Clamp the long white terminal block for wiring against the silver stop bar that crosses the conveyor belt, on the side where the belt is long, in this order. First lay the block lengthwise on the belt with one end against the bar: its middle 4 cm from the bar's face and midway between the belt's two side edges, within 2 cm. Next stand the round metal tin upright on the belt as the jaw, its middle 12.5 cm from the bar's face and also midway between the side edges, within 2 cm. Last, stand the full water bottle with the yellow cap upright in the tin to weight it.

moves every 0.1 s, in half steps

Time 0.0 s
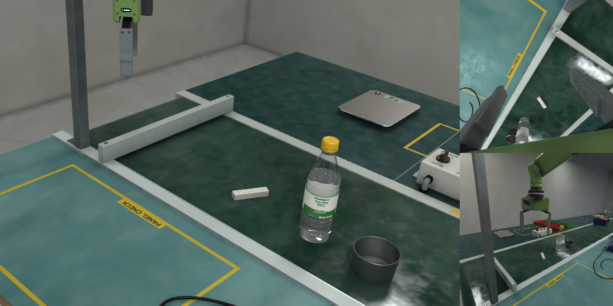C529 R458605526500600500494500600104

hold
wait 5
R526522498501498498460
R552544495501494496460
R579568491502490494460
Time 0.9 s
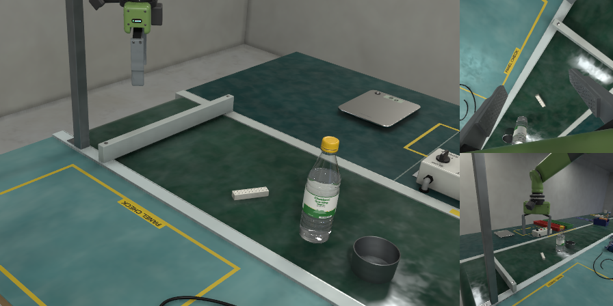C529 R465611525502600500491500600098

R592578490503488492460
R603586488503488492466
R602586490501488491500
R602586490502488490500
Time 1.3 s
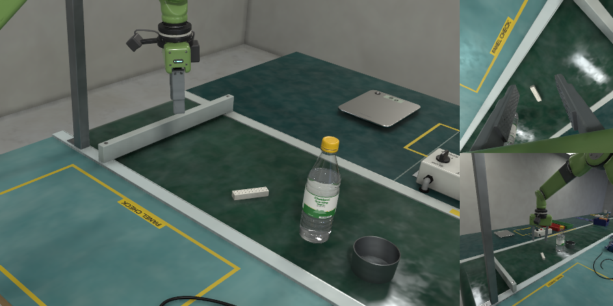C529 R485629523507600502483499598058

R602586490502488490500
R603584488501488491500
R603586488501488491500
R602584490502488490500
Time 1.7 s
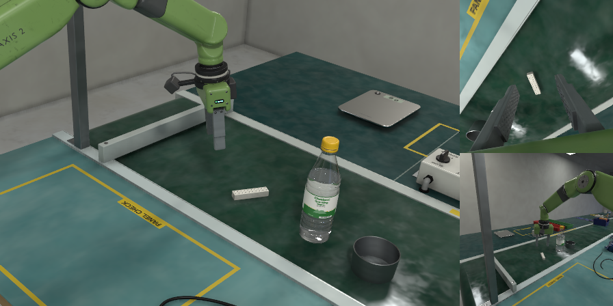C529 R506646521512599504474499597058

R599584491502488490500
R585570493501490491500
R562552494502492494500
R536526498501496496500
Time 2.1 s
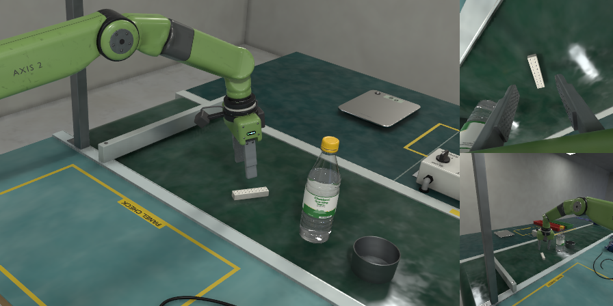C529 R522659519516598506468500595058

hold
hold
hold
hold
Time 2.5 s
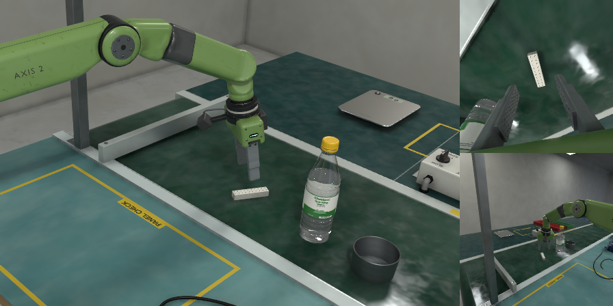C529 R522660519517598506468500595058

R496524499500500500475
R493548500
R493566500
R499568502
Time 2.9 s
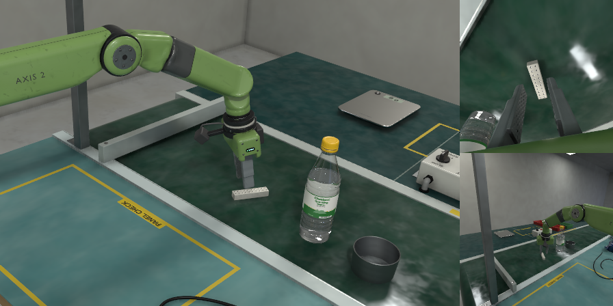C529 R521670519517598505468500595033

R503556502
R503538502
R503518499
hold
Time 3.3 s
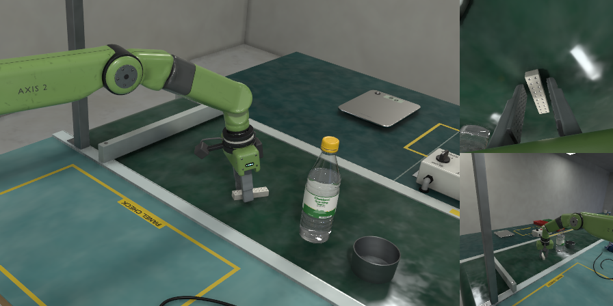C529 R522676519517598506468500595033

hold
R500500500
hold
R500500500499500502467
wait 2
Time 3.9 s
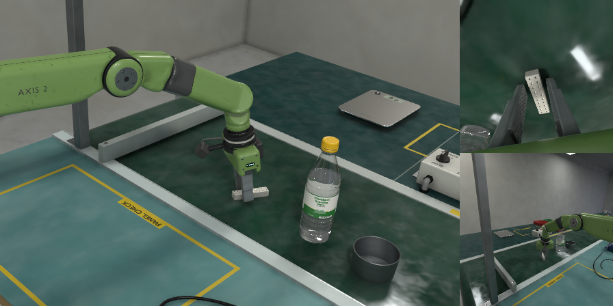C529 R522676519516598505468500595031

hold
hold
hold
hold
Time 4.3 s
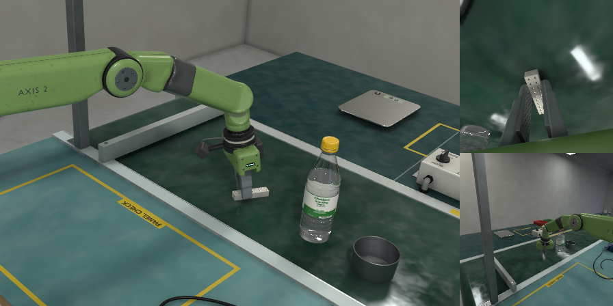C529 R522676519516599505468500595016

hold
R494478513501488498500
R486458527501472498500
R475458543501450496500
R468476553501436496500
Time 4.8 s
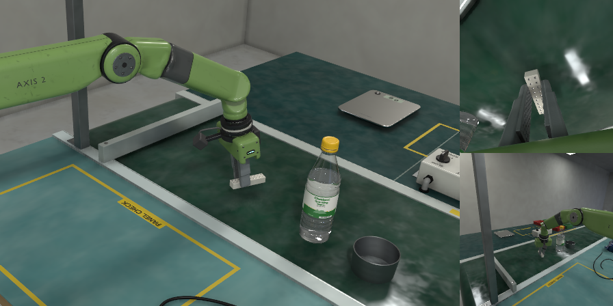C529 R520671523517598508456500590016

R465486558500428493500
R465490561500426490500
R464494563501424488500
R461496563502424487500
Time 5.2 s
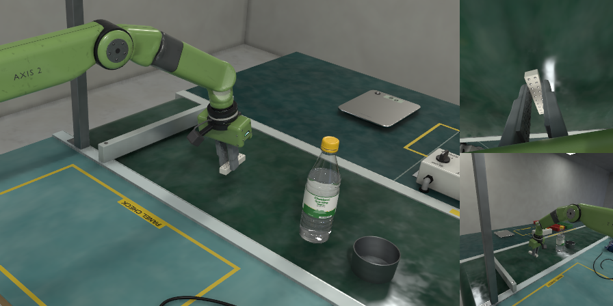C529 R513668535516597516417505556017

R462496561501426484500
R460496565503426482500
R461500568503428482500
R459504569502428480500
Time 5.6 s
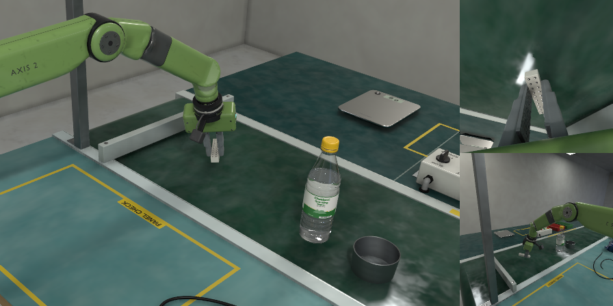C529 R505668548516595526401515507017

R458506571503430478500
R457506572504428476500
R457508572504430473500
R458510571504432473500
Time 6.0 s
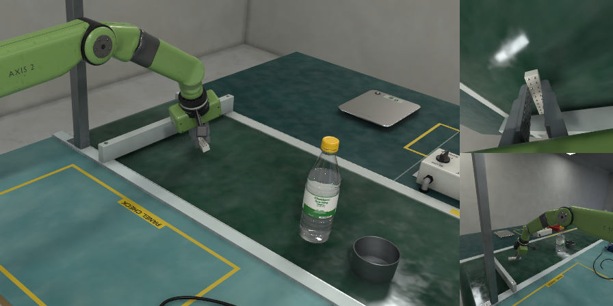C529 R496669563515592536414530459016

R466506559504446476500
R476504542503460482500
R487502523501478491500
hold
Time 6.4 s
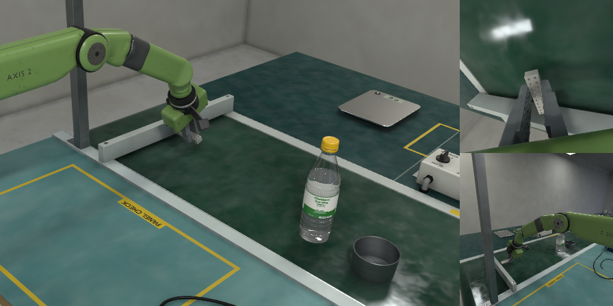C529 R489670574515589543440543433016

hold
hold
R500500500
R499502502
R493516507
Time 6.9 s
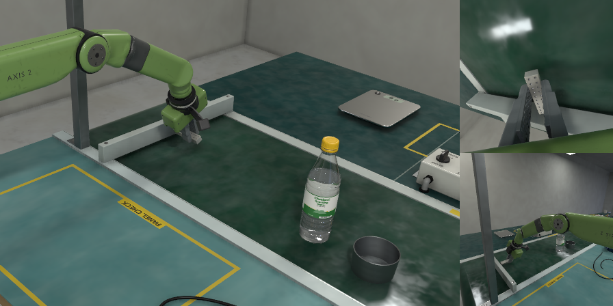C529 R489671574515589543440543433016

R485528511
R482526512
R486512513501500498500
R493504507
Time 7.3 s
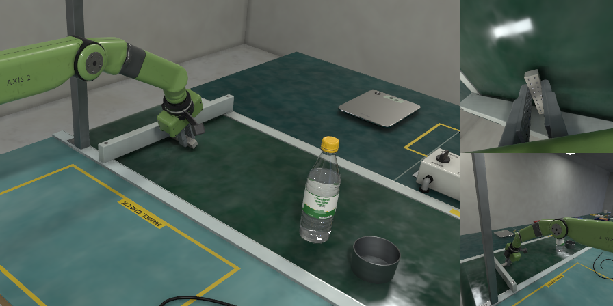C529 R487675576516589543440543433016

hold
R492502504
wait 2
R495500504499500502510
R497500501499500502507
hold
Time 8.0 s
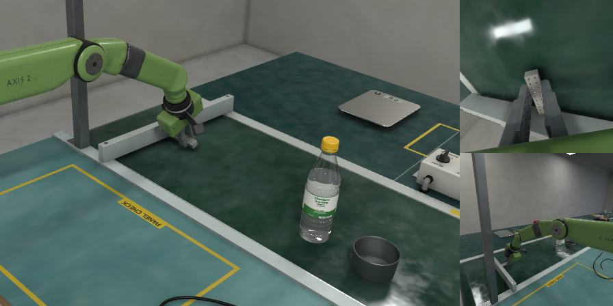C529 R487675576515589543440543433019

R501496498
R501478491502502501500
R500456478502506504500
R504442466503514507500
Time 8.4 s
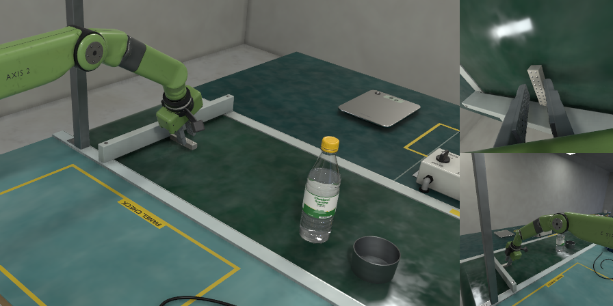C529 R487671574515589543438543434024

R510446461503520509500
R509466472502516508500
R505488489
R500498500499502502500
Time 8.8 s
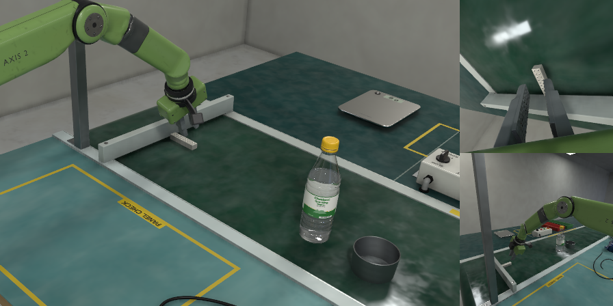C529 R488663569515589543430540441024

hold
hold
R513496477501516506540
R529492452501536513540
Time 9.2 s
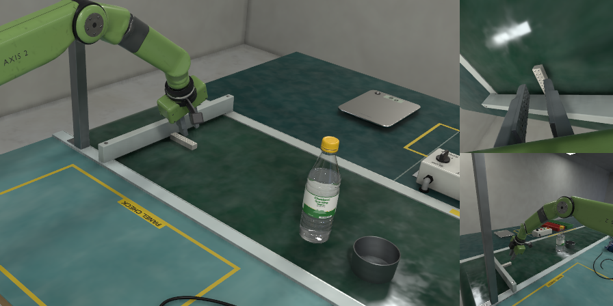C529 R489663568516589542427539444024

R550486425501556520540
R558482409501570523540
R563480398501578523540
R562480397502578521540
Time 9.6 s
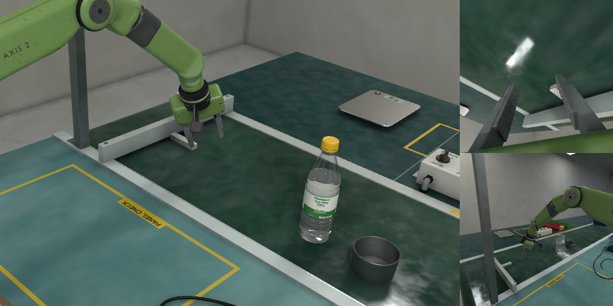C529 R500659550520591535405527485066

R563482398504578519537
R564480396505580518500
R564480396506580516500
R565482389507580515500
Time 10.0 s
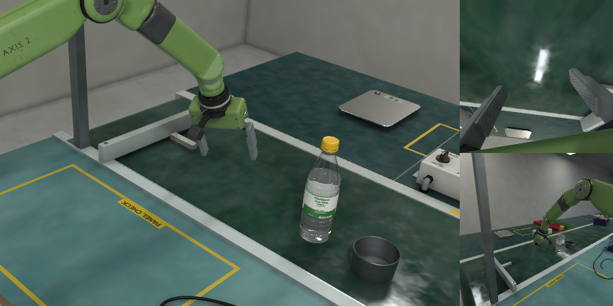C529 R513655529525593526409514540103

R564484383506574512500
R560486381507568507500
R557486379507560505500
R553490378505552503500
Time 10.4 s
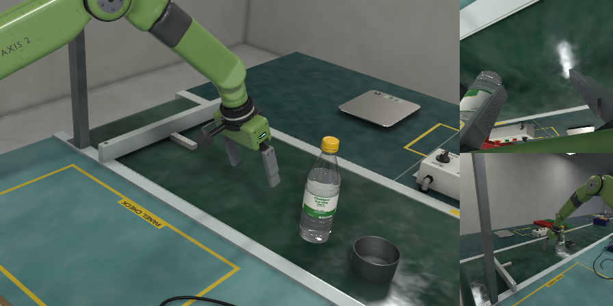C529 R526652504530594518438505579103

R550492379503544502500
R547494379503538499500
R545496375504536498500
R545496378504534498500
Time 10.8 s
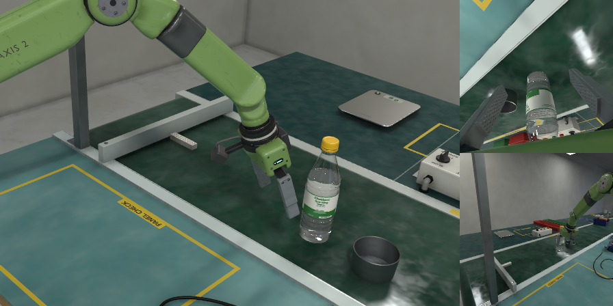C529 R536651479534593511464502593103

R555498389503530495500
R569502404503526492500
R590508443505518486500
R609512480505510482500
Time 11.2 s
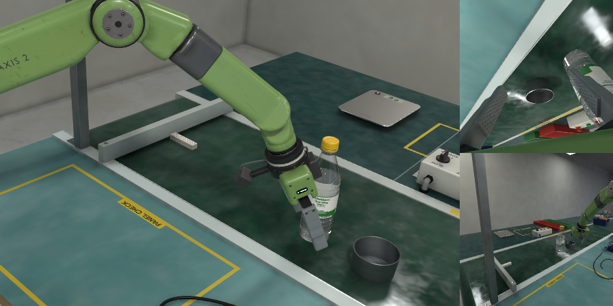C529 R550651460540591508482500598103

R596512506503504482500
R572510511502500487500
R541506511501500491500
R515502506
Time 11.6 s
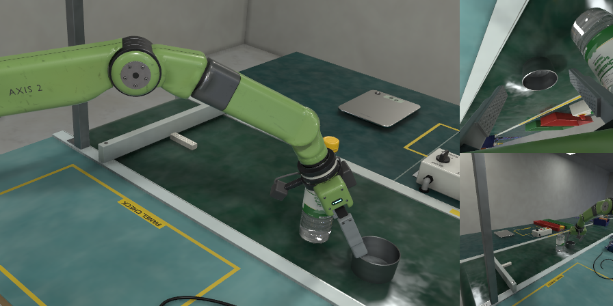C529 R565653461548587508484500599103

hold
hold
hold
R512510504501500491500
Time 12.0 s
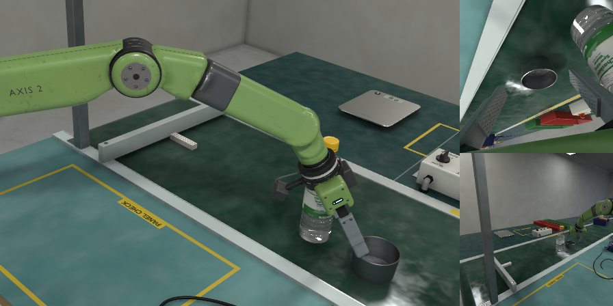C529 R565653461549587508483500599103

R525522505501500484500
R534532507503500478500
R537532506505500475500
R537530506505500475500
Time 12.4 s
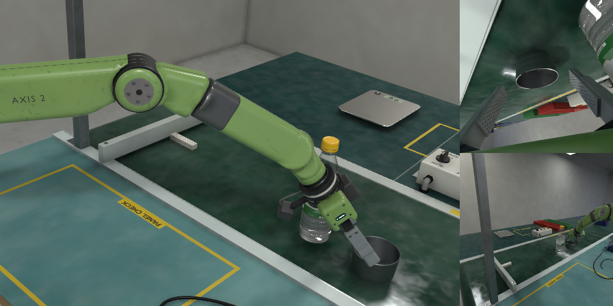C529 R572659463563577511484500599103

R533526506504500476500
R530522506504500476500
R528522505503500478500
R527522504503500482500
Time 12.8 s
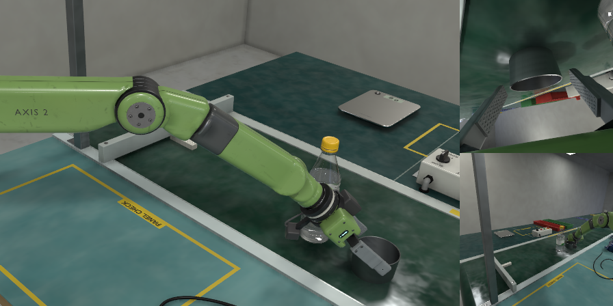C529 R578663463573567512484500599103

R521518505502498490500
R513512502
hold
hold
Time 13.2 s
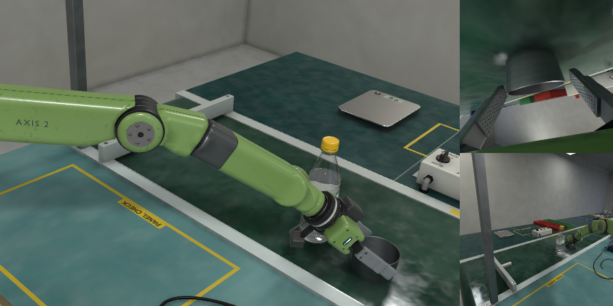C529 R581666464576564513483500598103

hold
R500500500500500500469
hold
hold
hold
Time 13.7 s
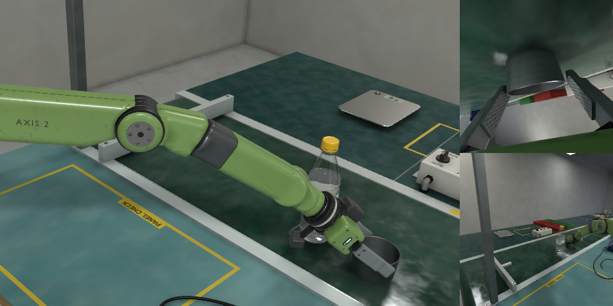C529 R581666464576564513483500599086

hold
hold
hold
hold
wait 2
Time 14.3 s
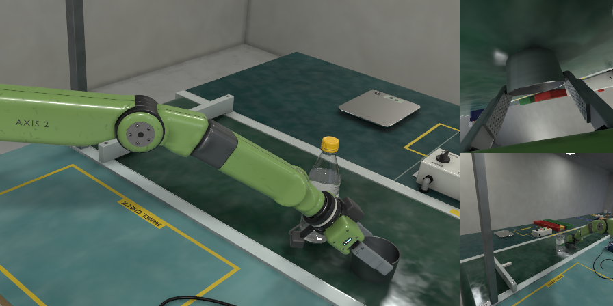C529 R581666464576564513483500599083

R487478498
R469458496
R442458492
R421476487
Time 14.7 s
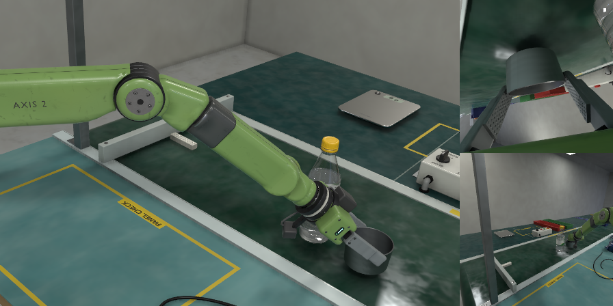C529 R575660463576563513483500599083

R405486486
R391486485
R379488496500498500500
R377490520500492500500
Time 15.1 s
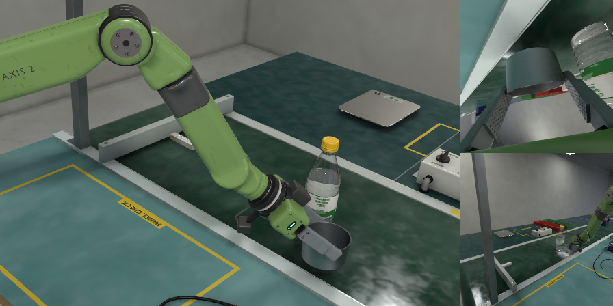C529 R553657461576563514482500598083

R386492552499486502500
R406494590499480502500
R428498618500474500500
R444504634500472500500
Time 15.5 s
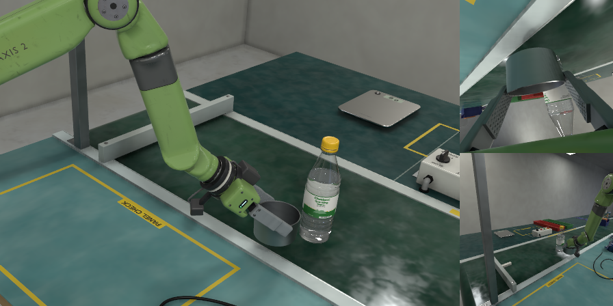C529 R533655477574563523470500595083

R452504640502472501500
R454506641502472501500
R456508635500472500500
R457510633500472500500
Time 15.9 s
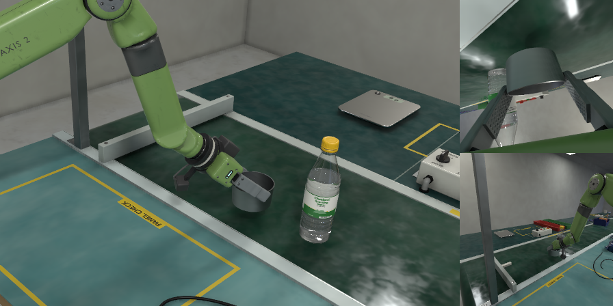C529 R524657505568564537452500588083

R457510633500474500500
R456512630502474501500
R456514630500476500500
R457514629500476500500
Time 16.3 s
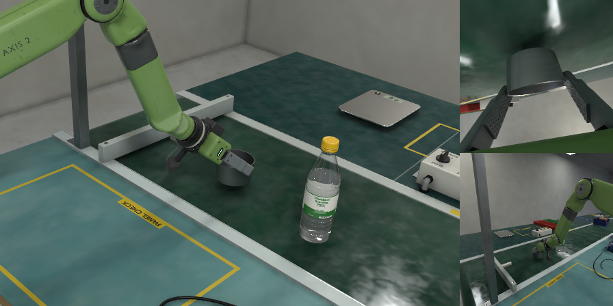C529 R515659532560564549437500578083

R457514629500478500500
R458516624502478501500
R458520610502482501500
R461524580500486500500
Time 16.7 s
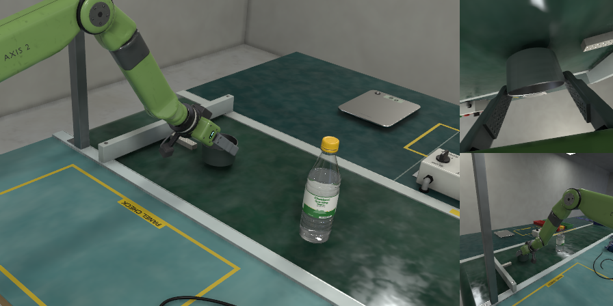C529 R507662555553564556427500568083

R466522552500490500500
R475514529501492498500
R483508517
R493504507500498500500
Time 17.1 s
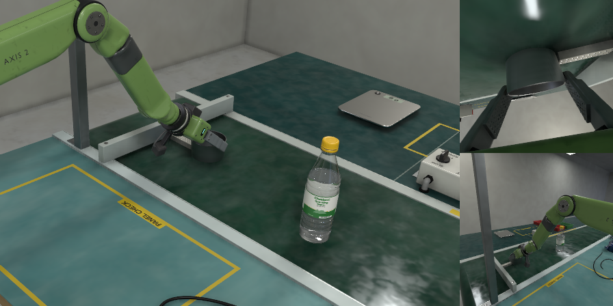C529 R500666565549563560422500563083

hold
hold
R499500502500500500521
hold
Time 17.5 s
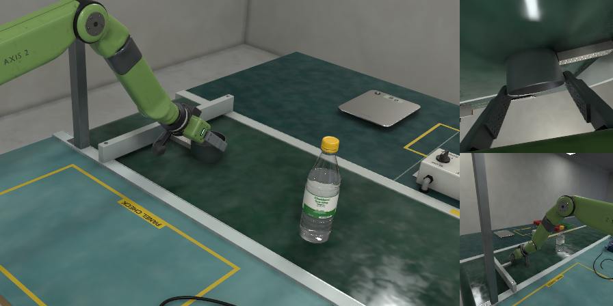C529 R501666565549564560423501563083

hold
hold
hold
hold
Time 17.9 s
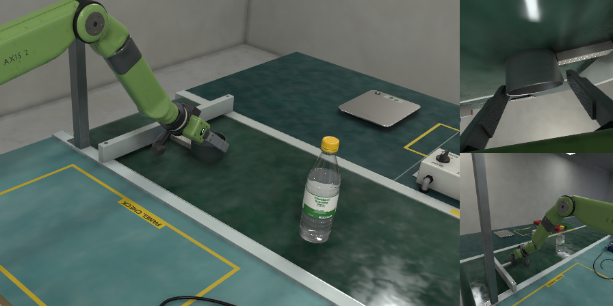C529 R500666566549564560422501563094

R501500498
hold
hold
R500500500
R500498500
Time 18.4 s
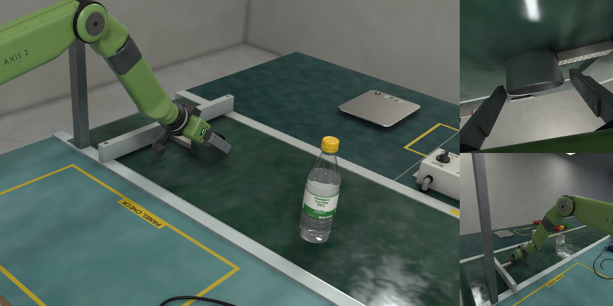C529 R500666565549564560422500563104

R501478498
R502452497499500502500
R511426484497504505500
R522416464493508510500
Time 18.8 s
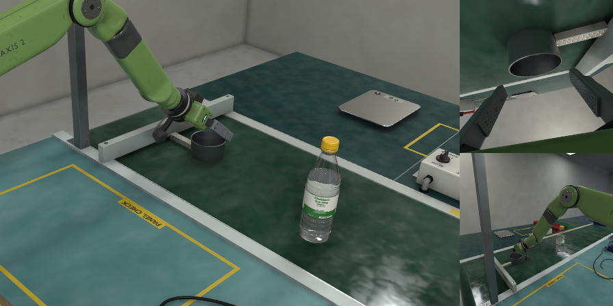C529 R502655563549565558424500564104

R536410445488512514500
R545408429484516516500
R550406420483518517500
R550408418484518520500
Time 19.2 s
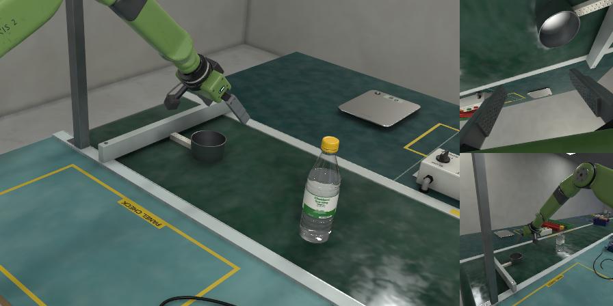C529 R511636549546576546431498573104

R552412417485520519500
R555414414486520517500
R559428407488520514500
R564444403492520512500
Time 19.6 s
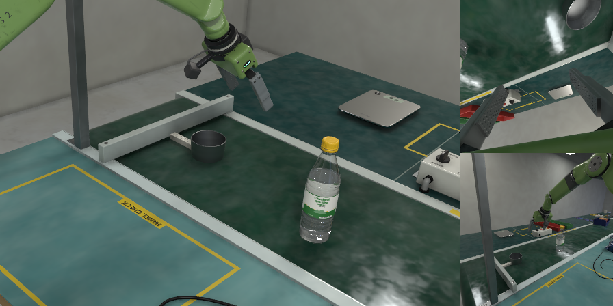C529 R522620530542585532442498581104

R568462399494520508500
R571478398495520504500
R573490395496520502500
R573496395496520502500
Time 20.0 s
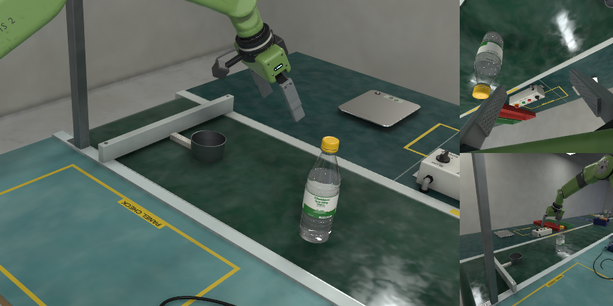C529 R536616509543587524454498589104

R572498396496520502500
R571500398497520501500
R559502412497516501500
R544500433497512501500
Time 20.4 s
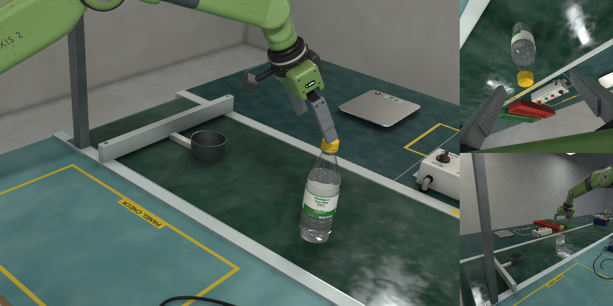C529 R548615491545588518465499594104

R526500462
hold
hold
hold
hold
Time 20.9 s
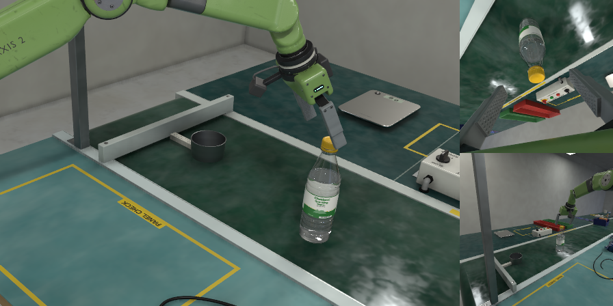C529 R552616487545588516467500594104

R513526506500500500460
R526554511500500500460
R528562512500500500460
R523546509
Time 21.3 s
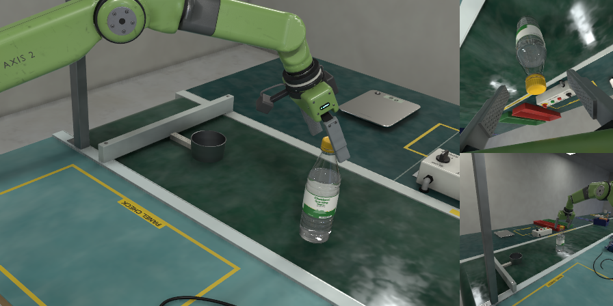C529 R556625489545588516467500594089

R514524505501500498466
R506510502
hold
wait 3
R500500500500500500460
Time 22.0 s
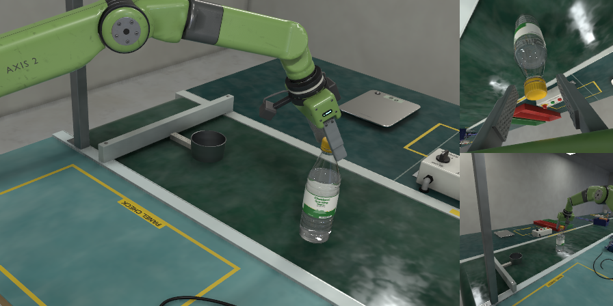C529 R557627489545588516467500594061

R500500500500500500460
R500500500500500500460
R500500500500500500462
hold
